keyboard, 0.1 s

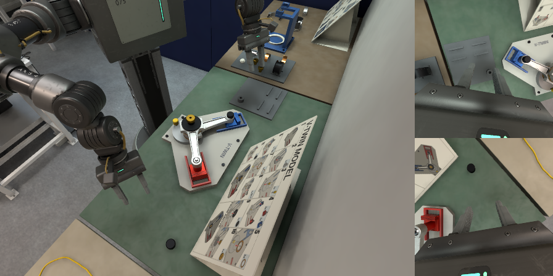R -216 591 240, 20 91 -36, -87 0 -50, 52. L 176 525 724, 22 91 -34, -84 0 -55, 41. Base. Camera 705, -2 81 59, 100 3 0

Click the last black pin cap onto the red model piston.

R> d14 f8 s16 L> d7 r4 w11 q2
